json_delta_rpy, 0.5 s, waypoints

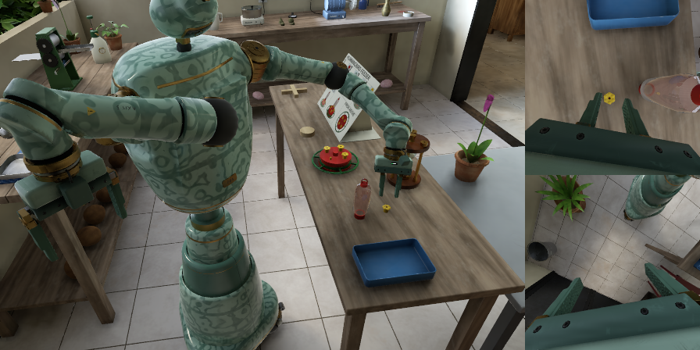R 307 -453 446, 0 0 -100, 0 100 0, 110. L 498 380 81, 15 -30 -94, -88 -47 1, 37. Base. Camera 813 -573 845, -55 60 -58, 76 65 -5

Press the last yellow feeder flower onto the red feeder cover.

{"right": {"position": {"x": -0.5, "y": 0.2, "z": 0.2}}, "left": {"position": {"x": 7.7, "y": -2.1, "z": -1.4}, "rotation": {"roll": -0.2, "pitch": -0.4, "yaw": 1.3}}}
